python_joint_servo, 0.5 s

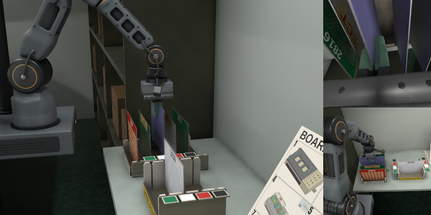R joints 11 21 117 0 43 -103, 452 -76 172, 0 0 -100, -100 -5 0, 1. Torso joints 540. Base. Camera 260 -1290 531, 16 95 -27, 99 -17 -1
arm.servo_j([0.190, 0.363, 2.036, -0.005, 0.742, -1.802])
arm.gripper.move(0.001)
torso.move(0.540)
base.move(0.000, 0.000, 0.000)

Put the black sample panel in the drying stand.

arm.servo_j([0.246, 0.215, 1.886, -0.004, 1.039, -1.838])
arm.gripper.move(0.000)
